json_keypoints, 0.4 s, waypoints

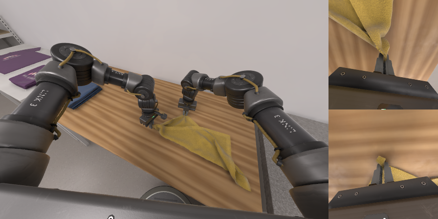R 637 -97 144, 4 -1 -100, -20 -98 0, 7. L 489 117 180, 0 0 -100, -86 51 0, 3. Base. Head 5 48. Camera 128 7 738, 67 6 -74, 9 -100 0
{"right": {"points": [632.3, -96.4, 263.6, 639.3, -83.7, 143.7, 633.8, -110.6, 143.7]}, "left": {"points": [489.5, 117.1, 299.8, 479.5, 122.4, 179.7, 499.2, 110.7, 179.8]}, "base": [0.0, 0.0, 0.000], "head": [0.088, 0.838]}

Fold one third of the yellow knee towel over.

{"right": {"points": [627.2, -97.0, 288.6, 634.4, -83.9, 168.7, 628.8, -111.3, 168.7]}, "left": {"points": [489.7, 116.9, 319.8, 480.7, 121.5, 199.8, 498.0, 111.5, 199.7]}, "base": [0.0, 0.0, 0.001], "head": [0.091, 0.837]}
